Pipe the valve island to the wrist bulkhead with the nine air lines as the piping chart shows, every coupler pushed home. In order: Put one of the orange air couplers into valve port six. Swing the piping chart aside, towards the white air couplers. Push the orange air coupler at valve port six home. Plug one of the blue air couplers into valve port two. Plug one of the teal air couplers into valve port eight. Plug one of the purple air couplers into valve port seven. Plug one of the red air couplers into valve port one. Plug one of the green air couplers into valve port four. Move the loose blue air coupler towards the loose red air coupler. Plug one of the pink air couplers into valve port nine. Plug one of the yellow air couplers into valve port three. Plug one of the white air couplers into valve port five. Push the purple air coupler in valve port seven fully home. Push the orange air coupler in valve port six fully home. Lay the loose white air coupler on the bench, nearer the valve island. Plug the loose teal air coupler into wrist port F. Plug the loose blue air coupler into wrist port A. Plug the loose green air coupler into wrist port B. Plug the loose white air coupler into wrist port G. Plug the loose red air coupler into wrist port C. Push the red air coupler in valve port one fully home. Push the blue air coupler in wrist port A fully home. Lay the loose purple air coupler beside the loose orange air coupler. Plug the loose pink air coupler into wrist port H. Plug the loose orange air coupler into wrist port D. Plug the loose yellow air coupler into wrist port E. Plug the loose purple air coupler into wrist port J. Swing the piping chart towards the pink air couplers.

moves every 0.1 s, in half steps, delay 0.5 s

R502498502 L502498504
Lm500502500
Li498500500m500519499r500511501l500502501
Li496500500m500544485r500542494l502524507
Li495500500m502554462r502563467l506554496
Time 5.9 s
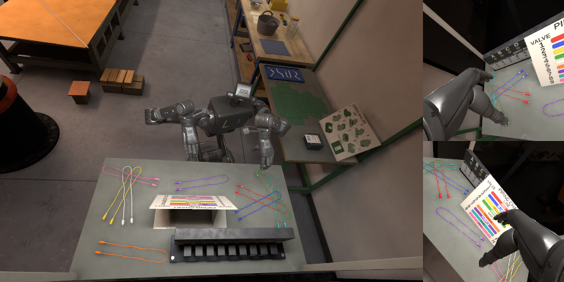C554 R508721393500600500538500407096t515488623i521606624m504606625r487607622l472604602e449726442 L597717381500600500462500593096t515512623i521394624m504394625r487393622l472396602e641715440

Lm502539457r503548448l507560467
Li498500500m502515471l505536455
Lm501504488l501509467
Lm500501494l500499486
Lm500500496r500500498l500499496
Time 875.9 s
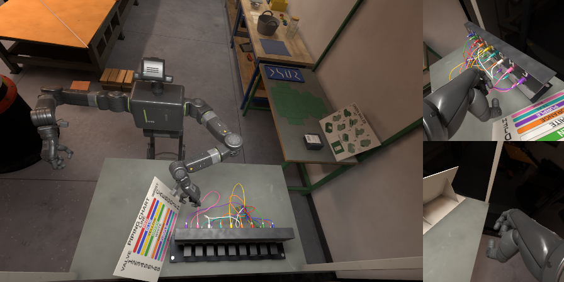C554 R367725357536593495487500401014t517526606i517568608m507543574r490540566l478539560e318711448 L511751325482594471404489524015t517474607i518432608m507457574r490460566l478461560e561700389

L564498541496542498500e559512607
L564498541496540498500e551514610
L564500541496540498500
L562500541496542500500
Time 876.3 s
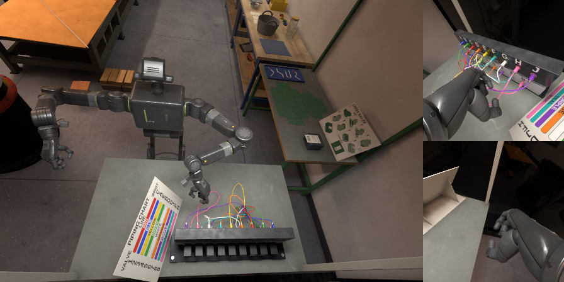C554 R367724357536593495487500401014t517526606i517568608m507543574r490540566l478539560e318711448 L522752333476594475413491548015t517474607i518432608m507457574r490460566l478461560e576702403

L562500539496542500500
L564500539496542498500
L564500539498542498500
L562500539498542500500
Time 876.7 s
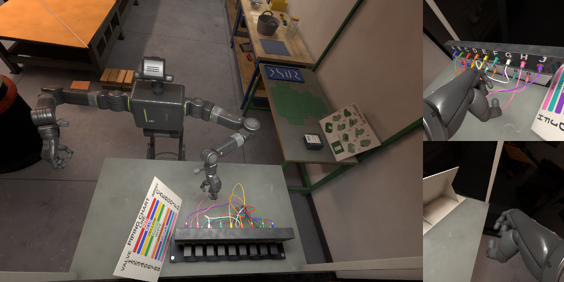C554 R367724357536593495487499401014t517526606i517568608m507543574r490540566l478539560e318710448 L535751341472594479430494571015t517474607i518432608m507457574r490460566l478461560e588704424

L557500535496538500500
L545500528496530500500
L529500517498520500500
L514500507
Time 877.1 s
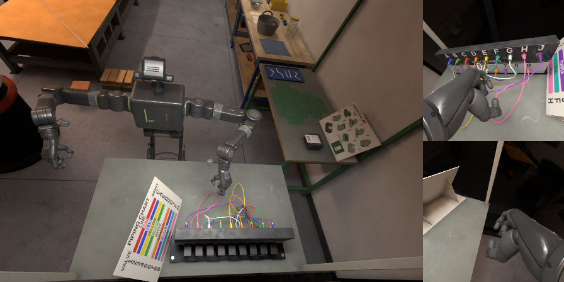C554 R367724357536593495487499401014t517526606i517568608m507543574r490540566l478539560e318710448 L547751349468594485452497588015t517474607i518432608m507457574r490460566l478461560e593708445

hold
hold
L498498498500500500500
hold
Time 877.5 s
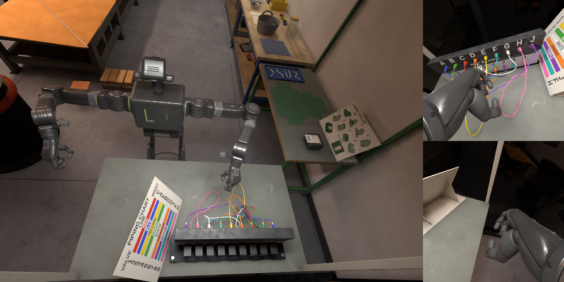C554 R367724358536593495487499401014t517526606i517568608m507543574r490540566l478539560e318710448 L558751357465593492475499597015t517474607i518432608m507457574r490460566l478461560e593710459

L498500498
L498500496
hold
hold
hold
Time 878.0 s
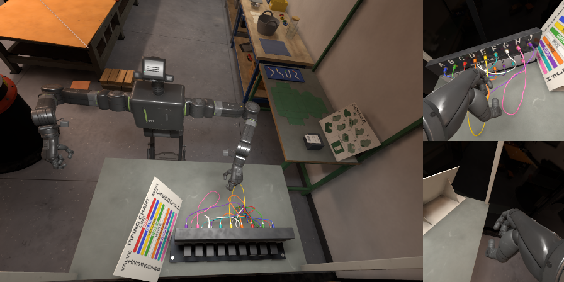C554 R367724357536593495487499401014t517526606i517568608m507543574r490540566l478539560e318710448 L559751358465593493479500598015t517474607i518432608m507457574r490460566l478461560e593711461

hold
B499502508
B498507523
B497512541
B496516555
B494518565
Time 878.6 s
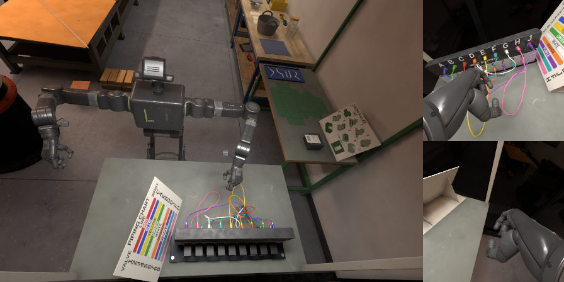C554 R367724357536593495487499401014t517526606i517568608m507543574r490540566l478539560e318710448 L559751357465593493479500598015t517474607i518432608m507457574r490460566l478461560e593711460

B494520569
B494519567
B495517559
B496513547
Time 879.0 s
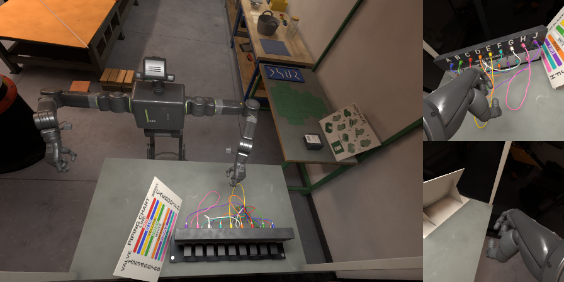C554 R375725353536593497493500400014t517526606i517568608m507543574r490540566l478539560e321710440 L566751364465593491473500596015t517474607i518432608m507457574r490460566l478461560e595711469

L495498496 B498509532
B499504514
hold
hold
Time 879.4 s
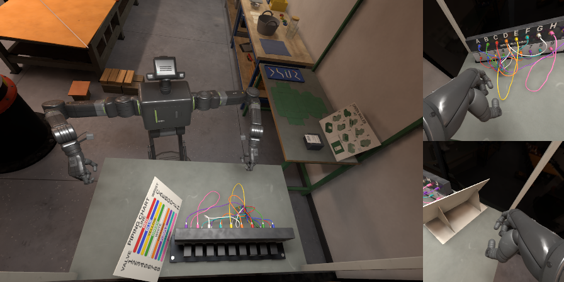C554 R405724343536593504513499401014t517526606i517568608m507543574r490540566l478539560e334710418 L590752391467593484455500589015t517474607i518432608m507457574r490460566l478461560e597711499

hold
hold
hold
R508496492501510503500t500497500i500503500
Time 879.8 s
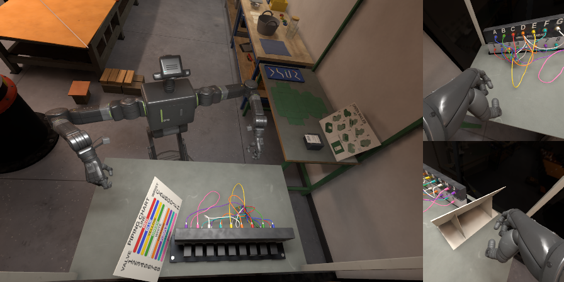C554 R421724340535593508523499403014t517526606i517568608m507543574r490540566l478539560e342710407 L600752406469593480446500584015t517474607i518432608m507457574r490460566l478461560e596711514

R511496483505520504500t499495500i499504499
R519494475508530506500
R521494470510536508500t500498500i500502500
R525492467510540508500
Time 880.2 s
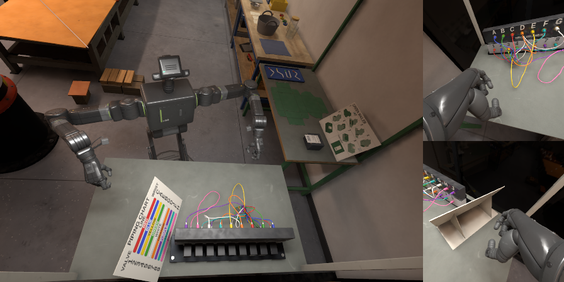C554 R420724340535593508522500403014t517526606i517568608m507543574r490540566l478539560e342710407 L599751406469593481447500585015t517474607i518432608m507457574r490460566l478461560e596711514

R527492468510540508500
R526492470510540506500
R524492469513540505500
R523494471513540505500
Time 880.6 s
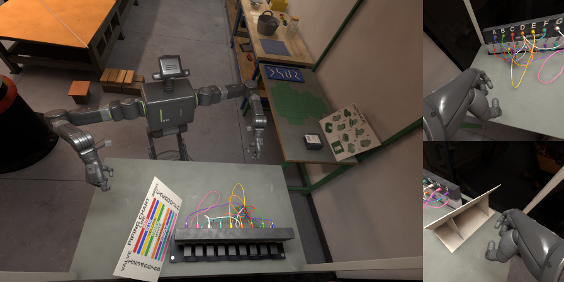C554 R422724337534594506511503401020t516522606i517572607m507543574r490540566l478539560e344708403 L599751406469593481447500584015t517474607i518432608m507457574r490460566l478461560e596711514

R524494469511540505500
R526492470512540503500e551470450
R524492469512538503500e551466456
R523492471513538501500e555468458
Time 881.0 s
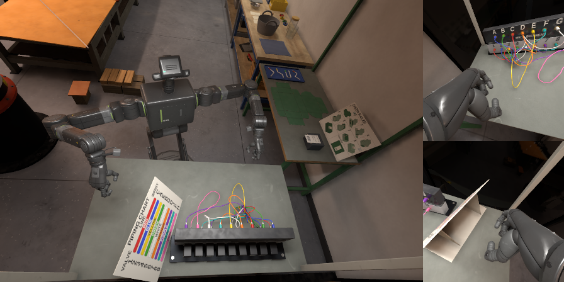C554 R426722331530595504484509402021t517521606i517572608m507543574r490540566l478539560e351703391 L600751406469593481447500584015t517474607i518432608m507457574r490460566l478461560e596711514

R524492469513540501500
R524492469513540499500
R524492469513540499500
R524494469513540499500
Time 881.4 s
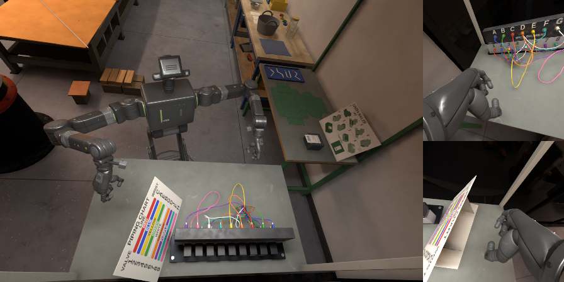C554 R431721325529596504458516411021t517521606i517572608m507543574r490540566l478539560e361698380 L600752405469593481447500584015t517474607i518432608m507457574r490460566l478461560e596711514

R525494471512540497500e552466479
R525494471510538496500e552456485
R523492471511538494500e551450491
R521496472511540494500e552462489
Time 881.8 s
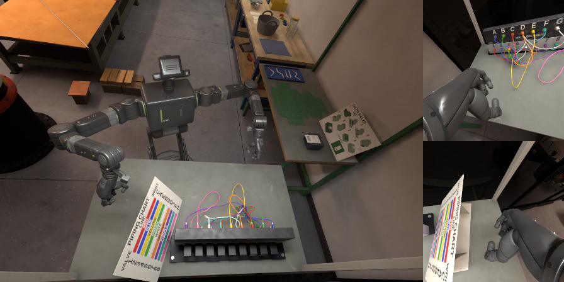C554 R436720319530595504436524427021t517521606i517572608m507543574r490540566l478539560e372692372 L600752405469593481447500584015t517474607i518432608m507457574r490460566l478461560e596711514

R521498472509540493500e552468489
R520500474509540493500e550474490
R520502474510538491500e545488491
R516508477508540490500e540500487
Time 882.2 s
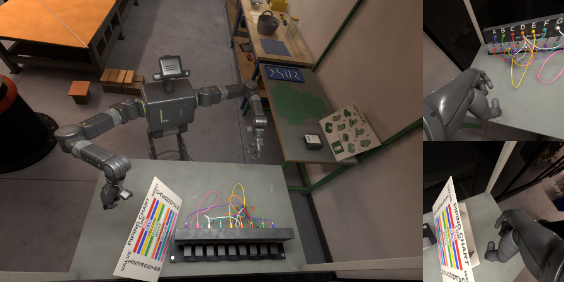C554 R441719313533594504420531449021t517521606i517572608m507543574r490540566l478539560e382686367 L600752405469593481447500584015t517474607i518432608m507457574r490460566l478461560e596711514

R515518480508538490500e533508488
R510530487506540490500e517516490
R505540493506538490500
R498540499505532489500
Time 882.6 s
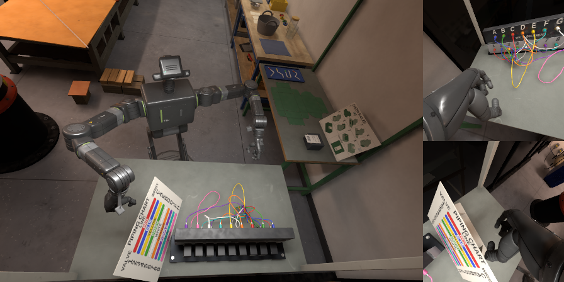C554 R446718308538593502411537475021t517521606i517572608m507543574r490540566l478539560e393680365 L600752405469593481447500585015t517474607i518432608m507457574r490460566l478461560e596711514

R497532501504524491500
R497518501
hold
hold
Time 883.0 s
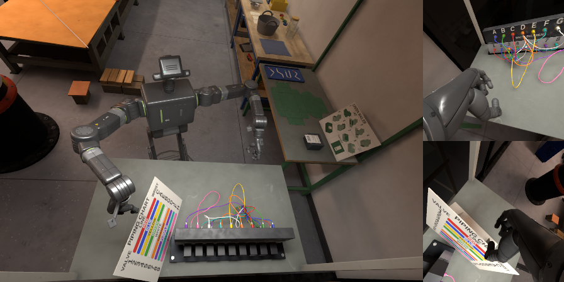C554 R449721304544590496410544501021t517521606i517572608m507543574r490540566l478539560e400681362 L600752405469593481447500584015t517474607i518432608m507457574r490460566l478461560e596711514

hold
hold
hold
R494498504
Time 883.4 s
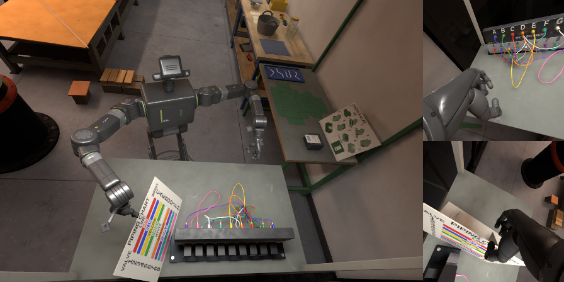C554 R450728303547588491414548518021t517521606i517572608m507543574r490540566l478539560e398684361 L600752405469593481447500585015t517474607i518432608m507457574r490460566l478461560e596711514

hold
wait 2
R504510500
R512524497
R519536495
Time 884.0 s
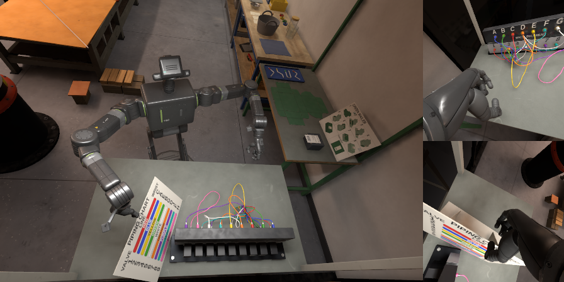C554 R450728303547588491414548518021t517521606i517572608m507543574r490540566l478539560e398685361 L600752405469593481447500585015t517474607i518432608m507457574r490460566l478461560e596711514

R520538493498502499500
R519536495
R516530498
R513526499
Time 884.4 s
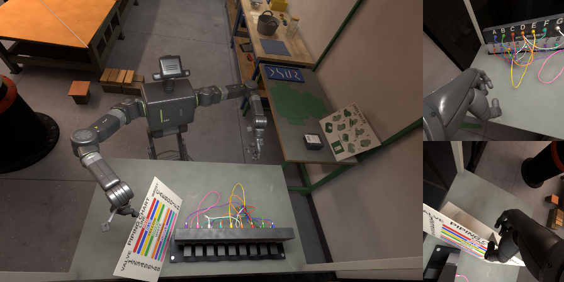C554 R450729303547588491414548518021t517521606i517572608m507543574r490540566l478539560e398685361 L600752405469593481447500585015t517474607i518432608m507457574r490460566l478461560e596711514

R512524498
R510522498
R507514499
R503508499
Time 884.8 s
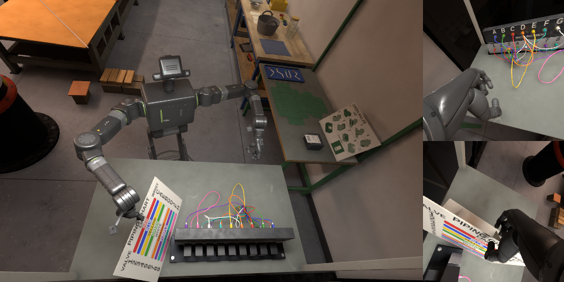C554 R454737302547587490414549518021t517521606i517572608m507543574r490540566l478539560e400688360 L600752405469593481447500585015t517474607i518432608m507457574r490460566l478461560e596711514

hold
Rm499500502
hold
hold
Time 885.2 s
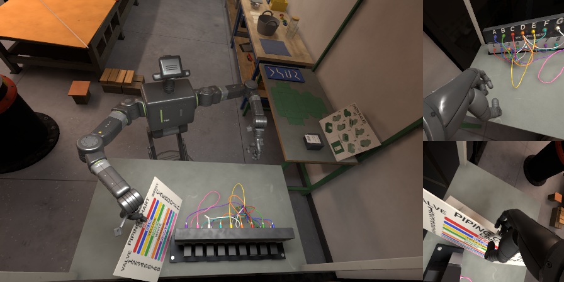C554 R457741302548587490414549518021t517521606i517572608m507543574r490540566l478539560e402690359 L600752405469593481447500585015t517474607i518432608m507457574r490460566l478461560e596711514

Rt500505500i500495500
hold
Ri500495500
R497498501i501495500
Rt501501500i501495500
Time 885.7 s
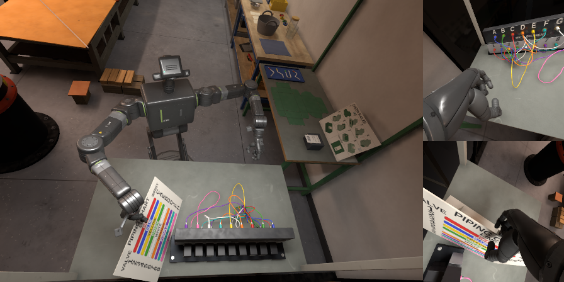C554 R457742302548587490415549518021t517521606i517572608m506543574r490540566l478539560e403691358 L600752405469593481447500585015t517474607i518432608m507457574r490460566l478461560e596711514

Rt501502500i501495500
Rt500503500i500495500
Rt500504500i500495500
Rt500504500i500495500
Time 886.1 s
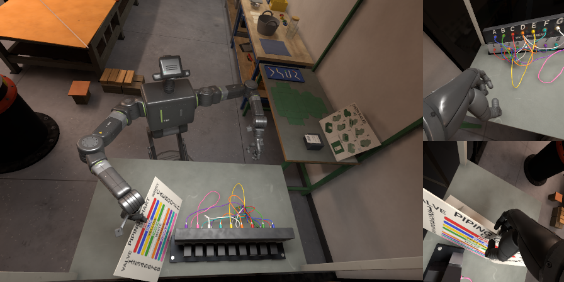C554 R457742301548587490415549518015t517526606i517568608m506543575r490540566l478539560e403691358 L600752405469593481447500585015t517474607i518432608m507457574r490460566l478461560e596711514

Rt500504500i501495500
Rt500503500i501495500
Rt500503500i501495500m500500499
Ri500495499
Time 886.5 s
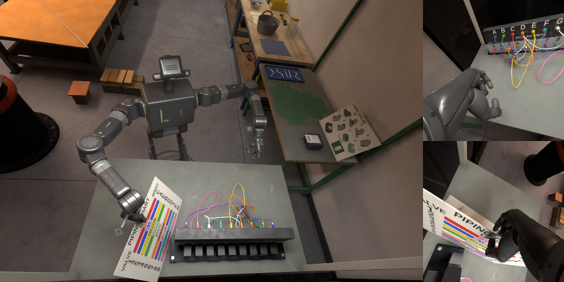C554 R457742301548587490415549518009t518528606i518562608m506543575r490540566l478539560e403691358 L600752405469593481447500585015t517474607i518432608m507457574r490460566l478461560e596711514

Rt500502498i500497497r500500499l501500499
Rt501508495i501494494m500500497r500500497l501501498
Rt502513492i503490492l501500497
Rt502514492i502490494m500500497r500500497l501500497
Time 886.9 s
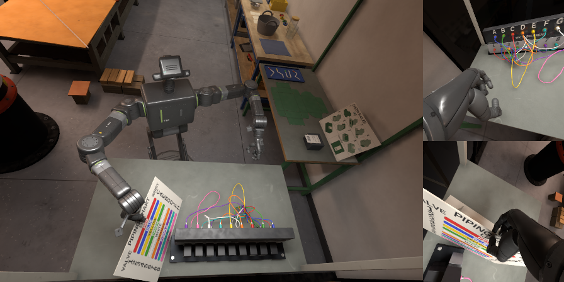C554 R457742301548587490415549518001t517533606i519556608m506543575r490540566l478539560e403691358 L600752405469593481447500585015t517474607i518432608m507457574r490460566l478461560e596711514

Rt502515492i502488494m500500497r500500497
Rm500500497r500500497l500500498
Rt502516491m500500497r500500497l500500498
Rm500500497r500500497l500500498
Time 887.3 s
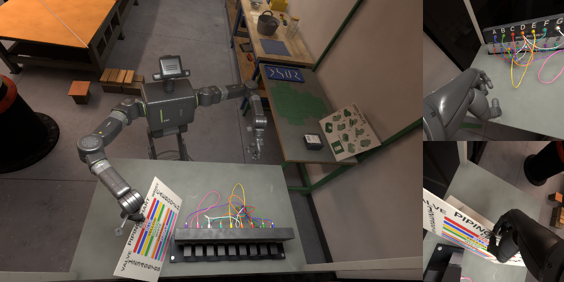C554 R457742301548587490415549518000t517535606i520551605m506544573r490540565l479539559e403691358 L600752405469593481447500585015t517474607i518432608m507457574r490460566l478461560e596711514

R500498500i502488492m500500497r500501497l500501498
R497488503499498497500e494488504
R491474505500498496500m500500497r500501498l500501498
R485458509499498491500
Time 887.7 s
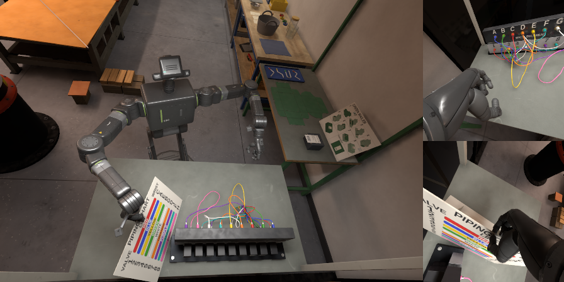C554 R457742302548587490415549518000t518536606i520550606m506544569r490540562l479539555e403691358 L600752405469593481447500585015t517474607i518432608m507457574r490460566l478461560e596711514

R480448516498496488500
R472450530498488490500m500501499r499501499l500501499
R464460545499480491500
R458474558500472494500
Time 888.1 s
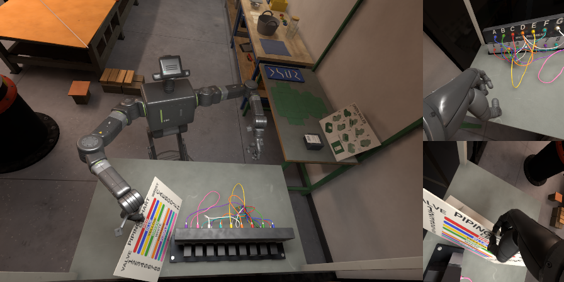C554 R457742302548587490415549518000t518536606i520550606m506544566r490541558l479540553e403690359 L600752405469593481447500585015t517474607i518432608m507457574r490460566l478461560e596711514

R455482566500468496500
R455490570501464498500
R456492573501462498500e431506536
R457496575501460498500e434508537
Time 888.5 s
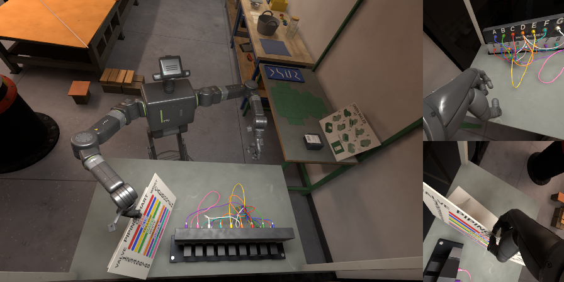C554 R454733304553584491417554514000t518536607i520550606m506545563r490542557l478541551e396687361 L600752405469593481447500585015t517474607i518432608m507457574r490460566l478461560e596711514

R459496576502458501500e438510539
R466498575502458501500
R472496571503458499500
R478498569501458498500
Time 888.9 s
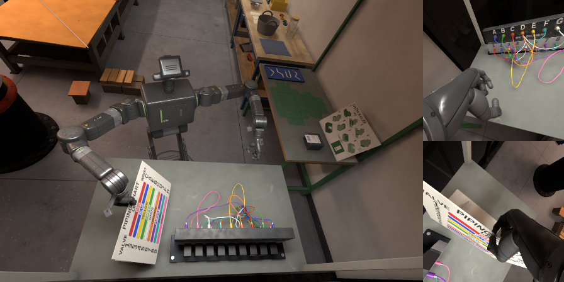C554 R446730317556583502417556497000t518536607i520550606m506545563r490542556l478541551e382688367 L600752405469593481447500585015t517474607i518432608m507457574r490460566l478461560e596711514

R481498566500458500500
R486498564500458500500
R491496562503458499500
R497496559503458499500
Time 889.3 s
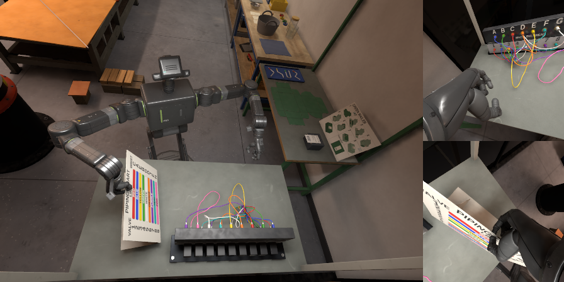C554 R439730332553583517421556474000t518536607i520550606m506545563r490542556l478541551e370690374 L600752405469593481447500585015t517474607i518432608m507457574r490460566l478461560e596711514

R504496558503456499500
R514498554502456501500
R527498548502458501500e509488493
R543498542500458500500e522480483
